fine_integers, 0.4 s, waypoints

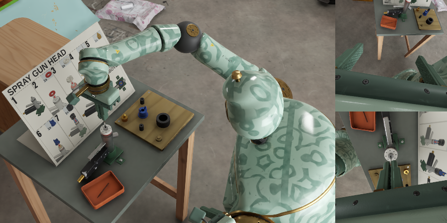R 604 -64 204, 0 0 -100, 96 -28 0, 3. L 276 272 317, 61 -45 -65, -59 -80 -1, 110. Base. Camera 213 651 1125, 17 -64 -75, -96 -27 1
60429,-6363,20435,-25174,-18779,10,271,27568,27207,31670,25073,-8307,11578,11000,0,0,0

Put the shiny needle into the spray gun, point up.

60428,-6360,20041,-25174,-18780,-25,0,27566,27188,31676,25072,-8309,11586,11000,10,17,0
